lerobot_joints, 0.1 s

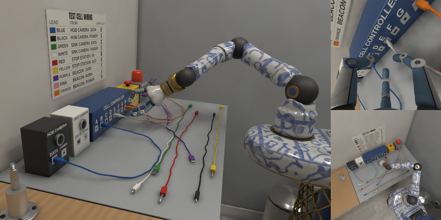R joints 45 67 74 111 46 -43 85, 689 95 89, 79 19 -58, -56 -13 -82, 38, tips 0 -27 146, 23 13 146, -23 13 147. Torso joints 525. Base. Camera 312 1050 433, 23 -92 -32, -96 -26 7
{"j1.pos": 44.9, "j2.pos": 67.4, "j3.pos": 74.3, "j4.pos": 111.4, "j5.pos": 45.7, "j6.pos": -42.9, "j7.pos": 84.9, "grip.pos": 27, "thumb_x.pos": 0.0, "thumb_y.pos": -27.3, "thumb_z.pos": 146.4, "index_x.pos": 23.0, "index_y.pos": 13.4, "index_z.pos": 146.3, "middle_x.pos": -23.4, "middle_y.pos": 13.0, "middle_z.pos": 146.7, "t1.pos": 525.4, "forward.pos": 0.0, "left.pos": 0.0, "turn_left.pos": 0.0}

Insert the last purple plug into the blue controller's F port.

{"j1.pos": 49.2, "j2.pos": 63.4, "j3.pos": 73.6, "j4.pos": 115.2, "j5.pos": 50.7, "j6.pos": -29.6, "j7.pos": 75.4, "grip.pos": 28, "thumb_x.pos": 0.0, "thumb_y.pos": -28.0, "thumb_z.pos": 146.4, "index_x.pos": 23.9, "index_y.pos": 14.1, "index_z.pos": 146.3, "middle_x.pos": -24.5, "middle_y.pos": 13.5, "middle_z.pos": 146.7, "t1.pos": 525.3, "forward.pos": 0.0, "left.pos": 0.0, "turn_left.pos": 0.0}
